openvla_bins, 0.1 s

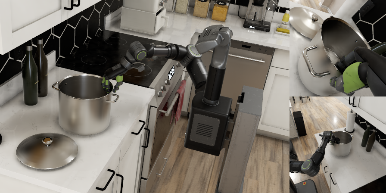R -150 -29 1763, -10 88 47, -97 2 -24, 13, tips 17 38 111, 24 65 113, 6 70 114, -11 70 111, -27 69 99. Camera 996, 11 -87 -47

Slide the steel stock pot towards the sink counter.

128 128 128 128 128 128 70 128 128 128 128 128 128 128 128 128 128 128 128 128 128 128
